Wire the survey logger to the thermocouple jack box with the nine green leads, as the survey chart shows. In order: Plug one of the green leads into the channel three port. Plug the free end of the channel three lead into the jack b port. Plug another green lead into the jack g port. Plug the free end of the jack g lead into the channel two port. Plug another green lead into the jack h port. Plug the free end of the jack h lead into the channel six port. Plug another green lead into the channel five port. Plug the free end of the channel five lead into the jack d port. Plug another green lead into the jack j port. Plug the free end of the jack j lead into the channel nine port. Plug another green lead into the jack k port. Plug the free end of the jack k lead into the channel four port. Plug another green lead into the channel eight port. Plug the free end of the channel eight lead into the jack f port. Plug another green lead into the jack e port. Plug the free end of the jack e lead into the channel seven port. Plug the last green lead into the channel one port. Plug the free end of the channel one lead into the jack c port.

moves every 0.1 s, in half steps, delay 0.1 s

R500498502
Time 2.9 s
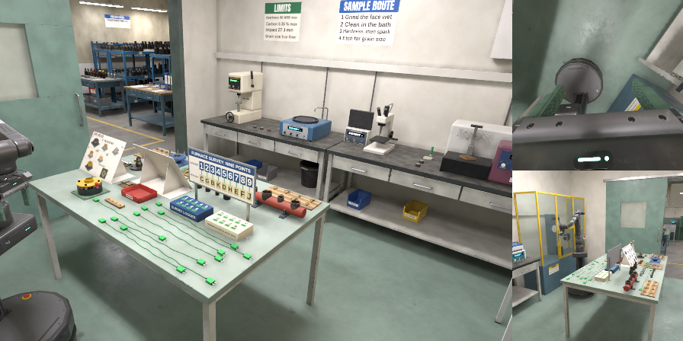C521 R283658526500600500489500401110e219566585

B501498502
R498500502 B504494507
B509489513
B514483520
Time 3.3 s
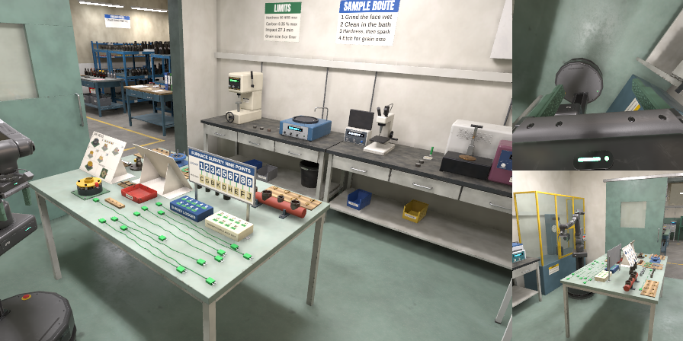C521 R284657526500600500491500400110e220566584

B519478527
B523472533
B528467539
B531463545
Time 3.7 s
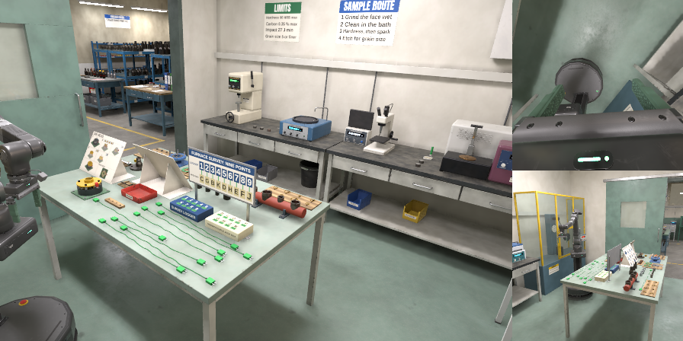C521 R298658524500600500499500400110e227566577

B535460550
B538456554
B542453558
R502500501 B544450561
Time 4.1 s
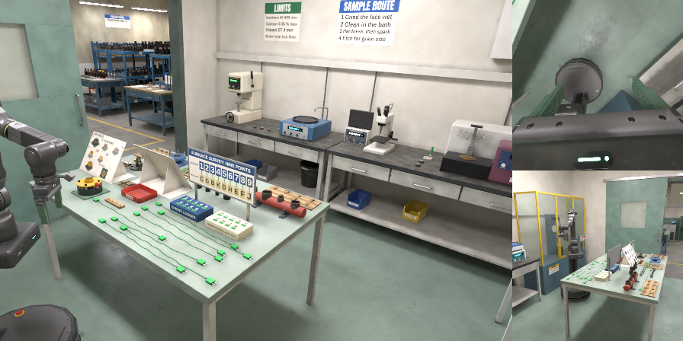C521 R322658523500600500514500401110e244566566

B546448564
B547447566
B548446567
B549445568
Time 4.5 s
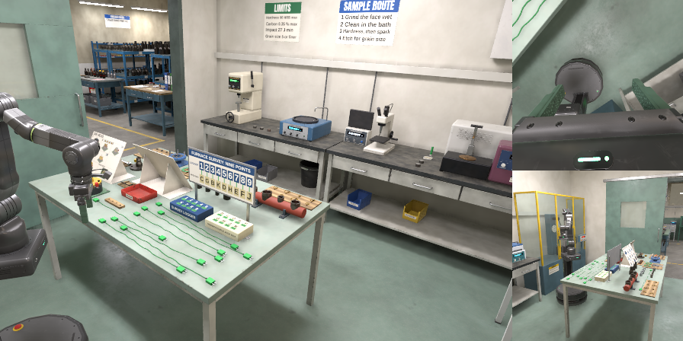C521 R353658528500600500533500406110e267566555

B549445568
B548446567
B547448565
B546449563
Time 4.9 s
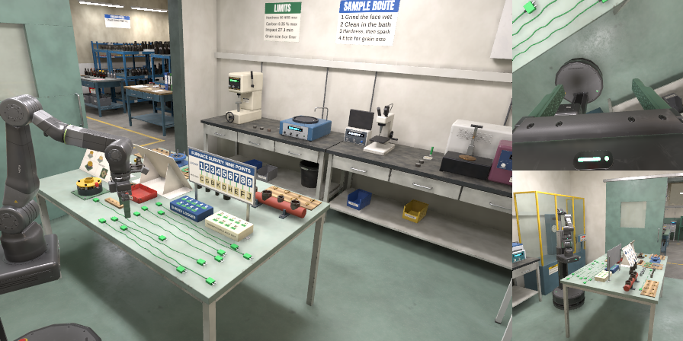C521 R383658539500600500551500414110e293566548

B543451561
B540454557
B537457553
B534460548
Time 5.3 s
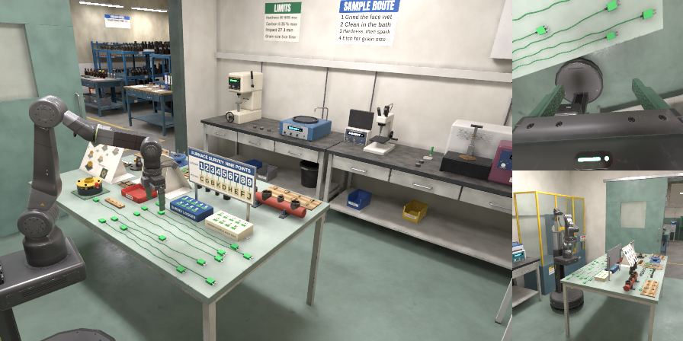C521 R407658554500600500566500425110e318566547

B531464543
B527469538
B522474532
B517479525
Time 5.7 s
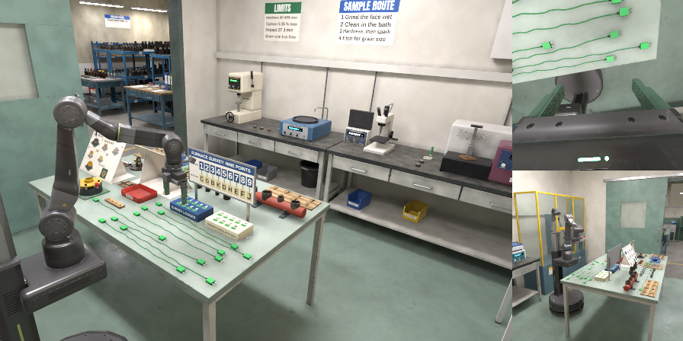C521 R423658567500600500575500433110e336566549

B512485519
B508490512
hold
hold
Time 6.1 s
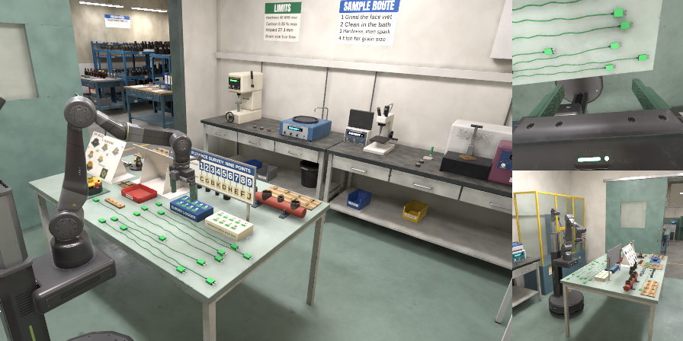C521 R428658572500600500578500437110e344566550

hold
hold
hold
E494495
E475480
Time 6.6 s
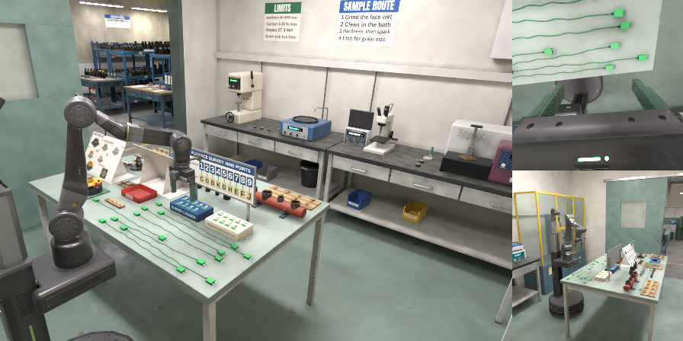C521 R428658572500600500578500437110e344566550

E454463
E444455
E455464
hold
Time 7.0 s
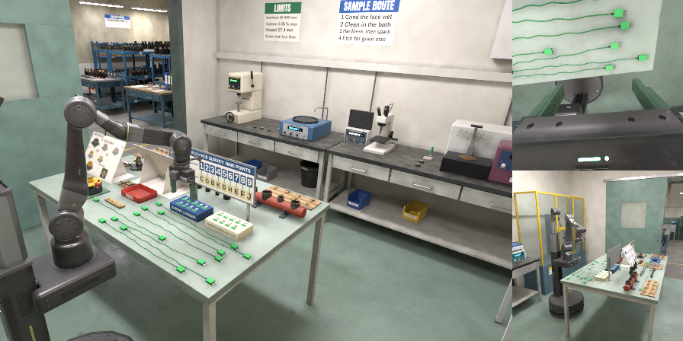C521 R428658572500600500578500437110e344566550

hold
hold
hold
hold
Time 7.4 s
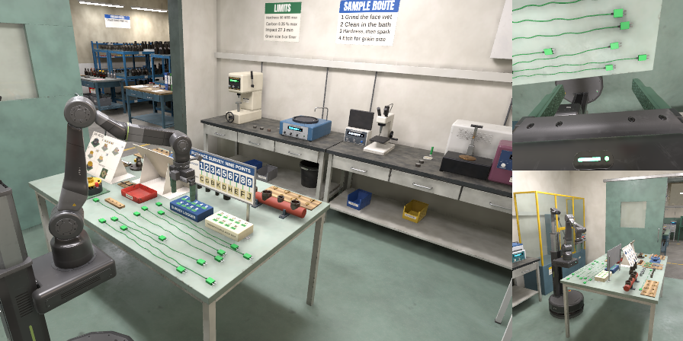C521 R428658572500600500578500437110e344566550

hold
R483500528500502500460
R467502560500506503460
R453506588500516510460
R446508601502528516500
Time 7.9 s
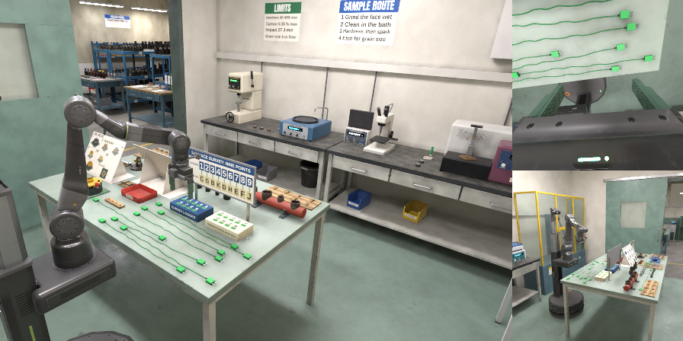C521 R424658580498600500575501434110e343566552

R447508602503538520500
R448506597504544525460
R451506592503546528473
R453504590503546528500
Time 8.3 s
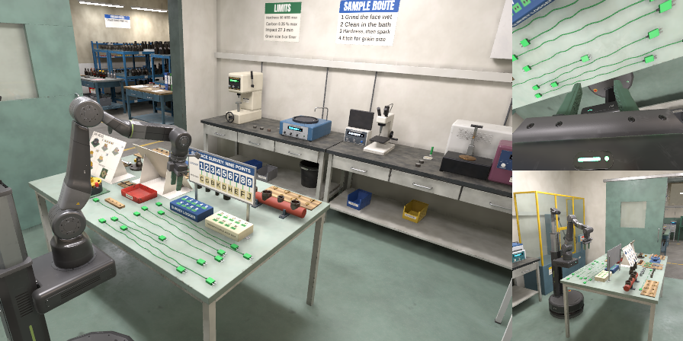C521 R413660601483598503553512416044e345568558

R453504588505548526500
R453504588505548526500
R453506588505548526500
R454506589503548528500
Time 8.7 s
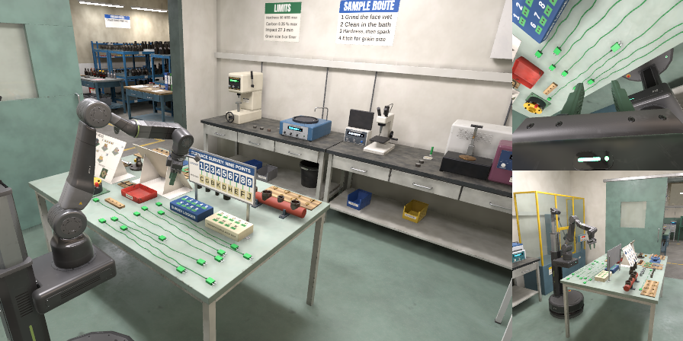C521 R403661621467594514518520404043e349570565

R453506588503548528500
R453504588505548526500
R453504588505548526500
R453504588505548526500
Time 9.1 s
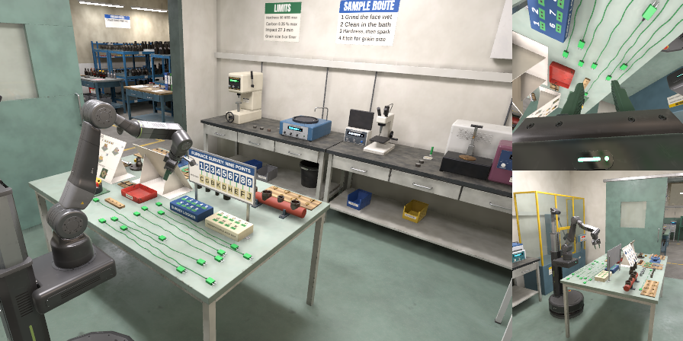C521 R393663640457586529479522405043e351572571

R454504589505548526500
R453504588505548526500
R453504588505548526500
R453504588505548526500
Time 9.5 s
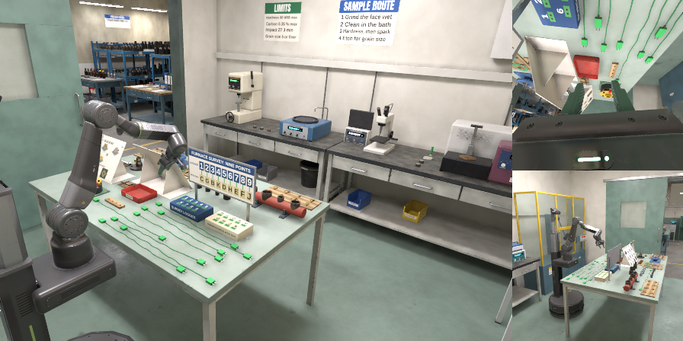C521 R383664659455576546445516418043e350574575

R454504592505548526500
R452504596504546525500
R450506597503538520500
R451506594502528516500
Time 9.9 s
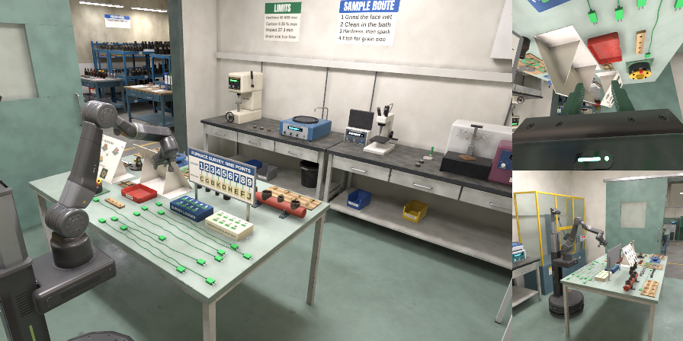C521 R373666679459567562419504442043e347575581

R460504580502518509500
R468502561502510503500
R482498533
hold
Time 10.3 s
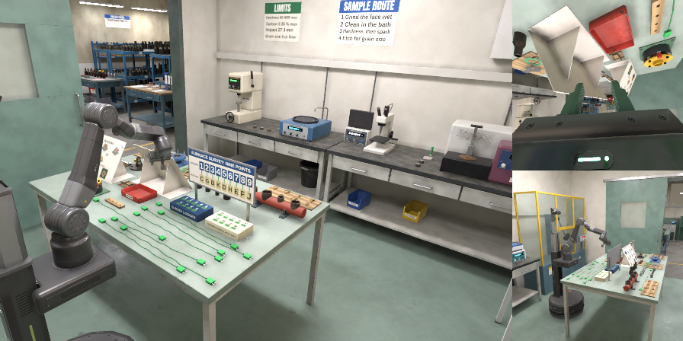C521 R365667695462565566413500451043e344578588

hold
hold
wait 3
R499496496
hold
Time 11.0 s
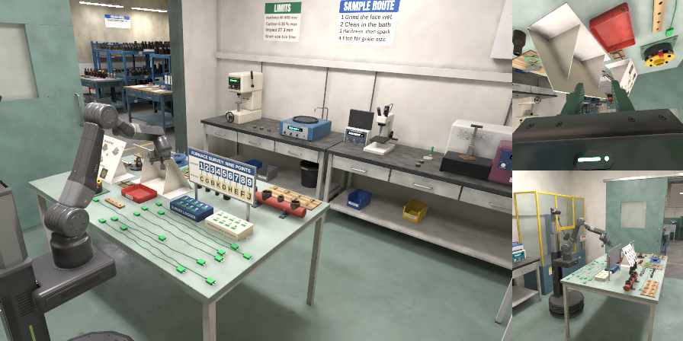C521 R365667695463564567413500451043e344578589

hold
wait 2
R500504497
R500512497e501516502
R499524498e500528500
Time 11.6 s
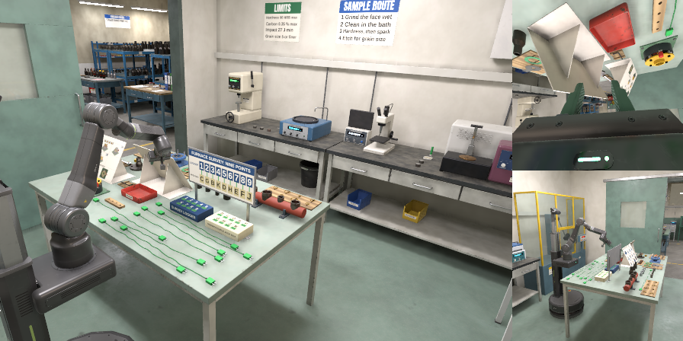C521 R365667695463564567413500451043e344578589

R499532498e500538500
R499538498e501542502
R500548497e502546503
R500552497e504546505
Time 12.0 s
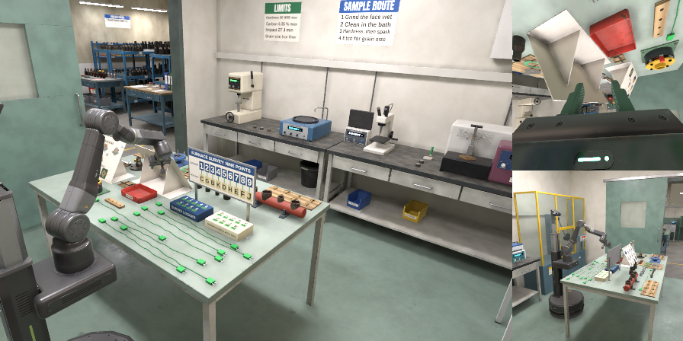C521 R365674695463564567413500451043e344585589

R499546498e502544503
R499540498e501542502
R499540498e500542500
R500542497e501544502
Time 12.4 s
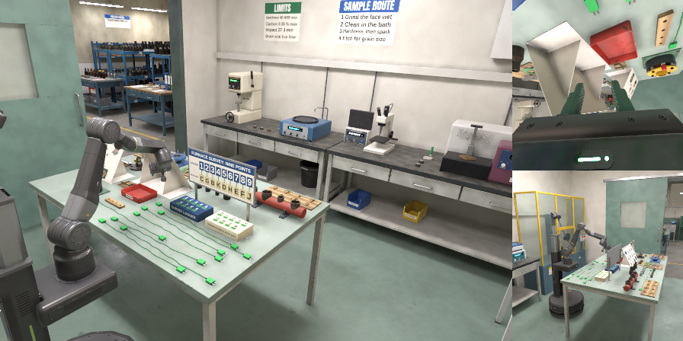C521 R365685695463564567413500451043e344595590

R500538497e500542500
R500538497e500542500
R499538498e500542500
R499542498e501542502
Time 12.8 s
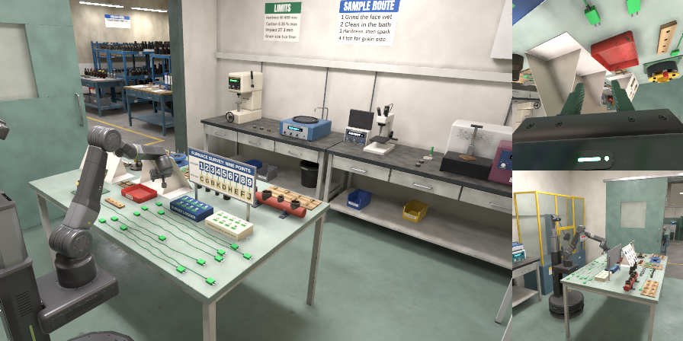C521 R365694695463564567413500451043e344604590

R499538498e500540500
R500536497e500540500
R500538497e500540500
R499538498e500540500
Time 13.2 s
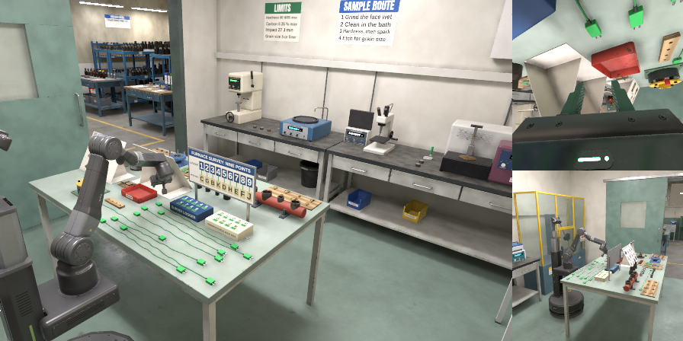C521 R365703695463564567413500451043e344613590

R499538498e500540500
R499536498e500540500
R500538497e500542500
R500540497e500542500
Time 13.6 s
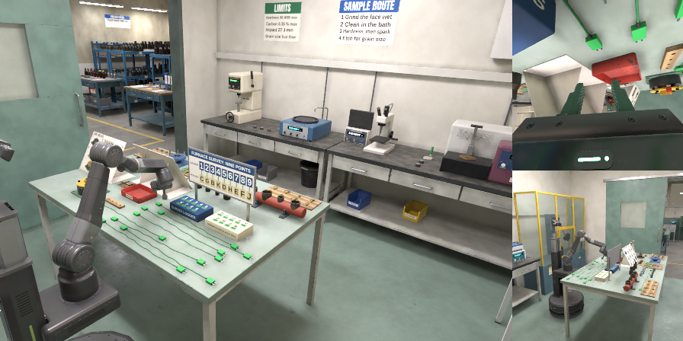C521 R365711695463564567413500451043e344621590

R500540497e500542500
R499538498e500542500
R499536498e500542500
R499530498e499540498
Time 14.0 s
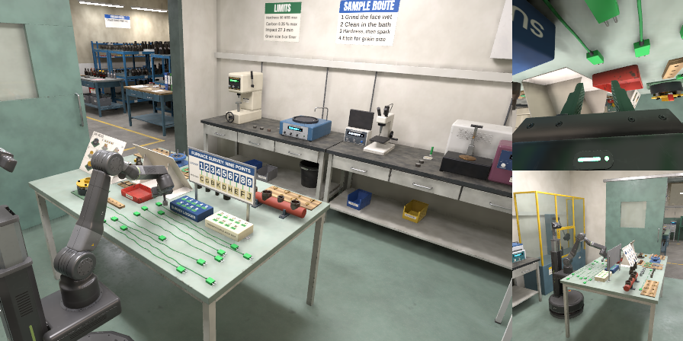C521 R365720695463564567413500451043e344630589

R499522498e498532497
R499512498e499518498
hold
hold
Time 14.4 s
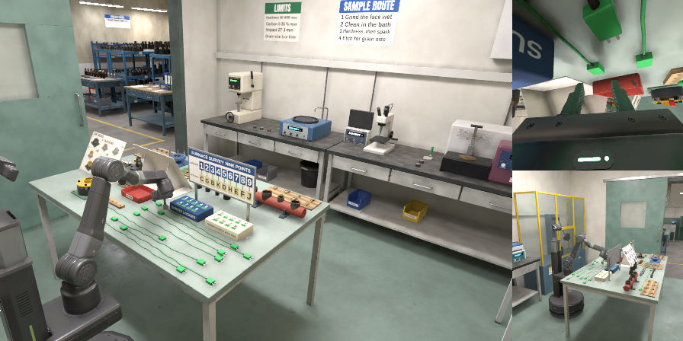C521 R365725695463564567413500451043e344637589

R489522516
R481544532
R480548533
R487534522
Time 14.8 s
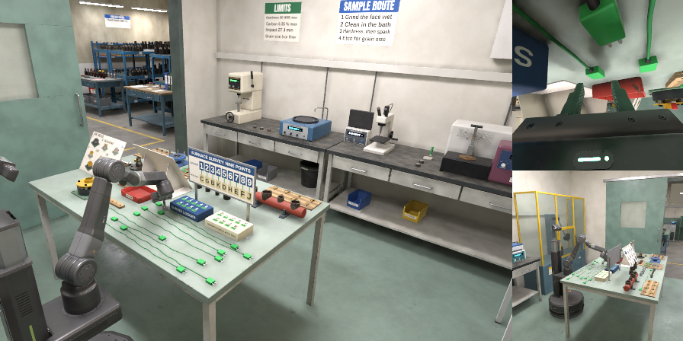C521 R363730699463565567413500451043e344639593

R493518510
R497506502
hold
hold
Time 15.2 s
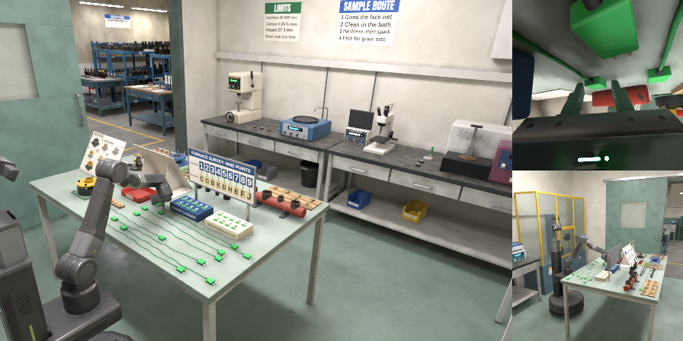C521 R361735702463565567413501451043e344641597

R500500497501500502460
R500500497501500502460
R500500497500500503460
hold
R500500497501500502460
R500500497501500502490
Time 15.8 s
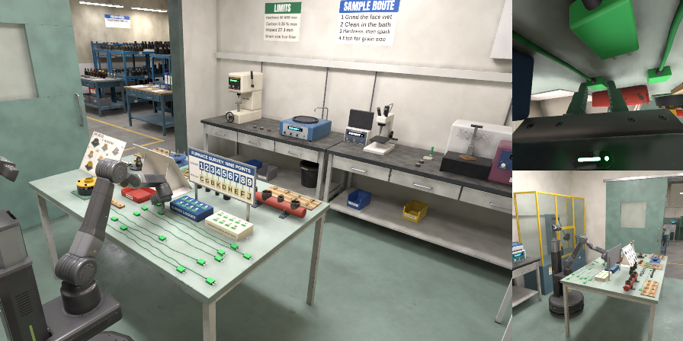C521 R361735702463565567413500451024e344641597

R500500497501500502490
R500500497501500502490
R502496496
R507470490500500500500
R518442481499496496500
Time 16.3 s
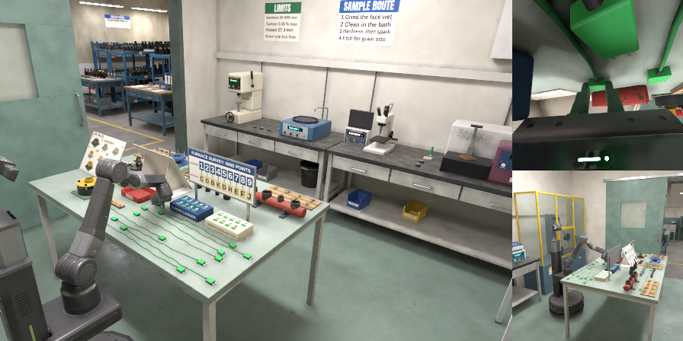C521 R361734702463565567413500451024e344641597

R531432474498484481500
R539444476499474468500
R540458480498468461500
R536470485496466458500
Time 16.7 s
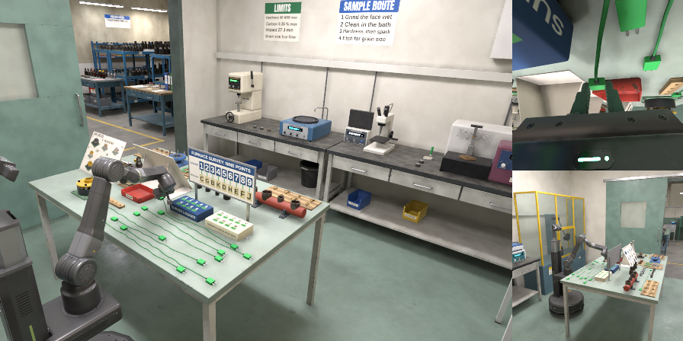C521 R368722697465571561421513440024e344637591

R533476488496466458500
R533478488498466457500
R535480486498464457500
R535482486496464458500
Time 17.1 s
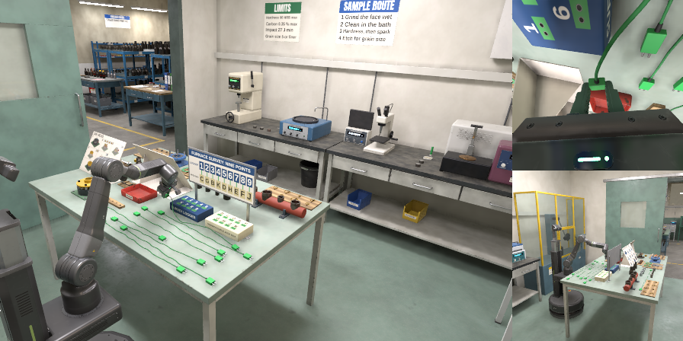C521 R375717695475582551447533422024e343637590

R533484488497466460500
R533484488499466458500
R535484486498466457500
R538484487496466458500
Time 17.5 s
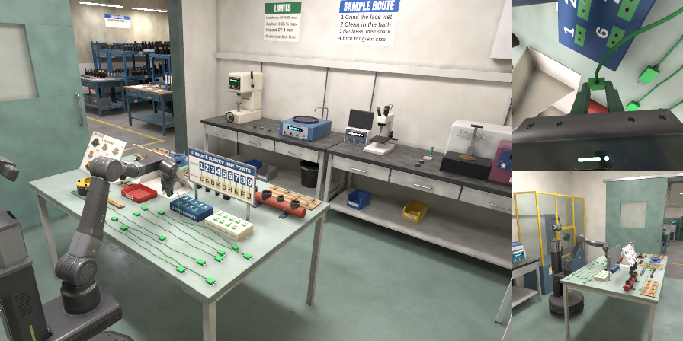C521 R383714692489589545481542411024e342637590

R538486487496466458500
R538488487499466458500
R536488488499466458500
R538486487498466457500
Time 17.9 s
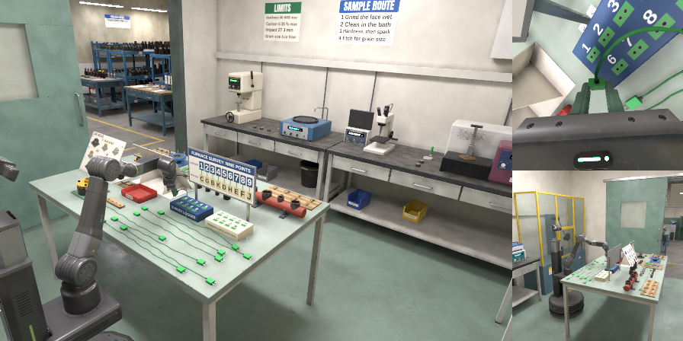C521 R391711690505591542518541410024e340636589

R538486487498466457500
R538488487497466460500
R539492488497466460500
R539492488498466457500
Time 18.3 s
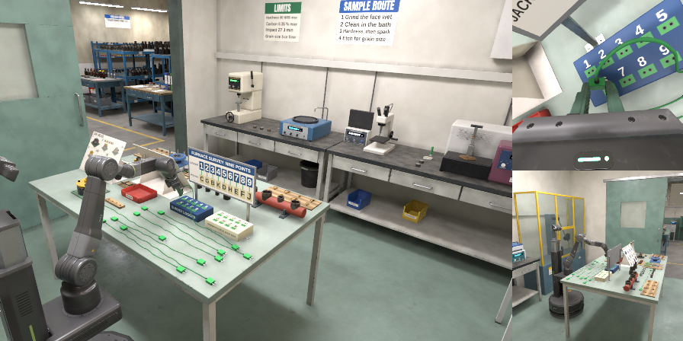C521 R399709688522587544551528419024e339634586

R540492487498466457500
R548496487497468460500
R557512490498474467500
R560526493499480476500
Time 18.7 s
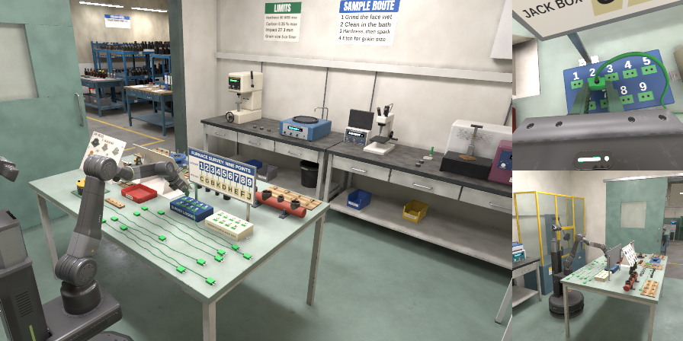C521 R409708685536579549575507434024e339633583

R543534500500488487500
R522534503501496494500
R505522504
R500508500
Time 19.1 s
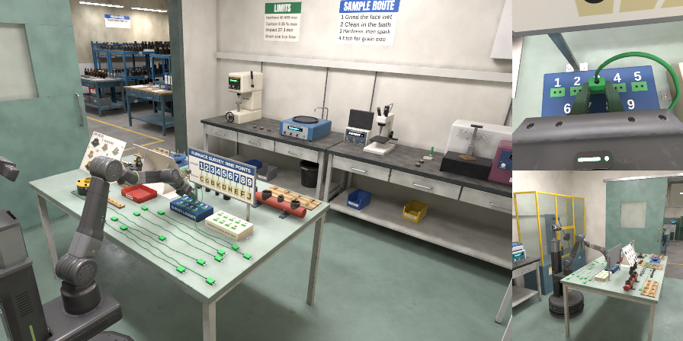C521 R417715686539576552580500440024e343635586

hold
hold
R499500498
R496504498
R496510498
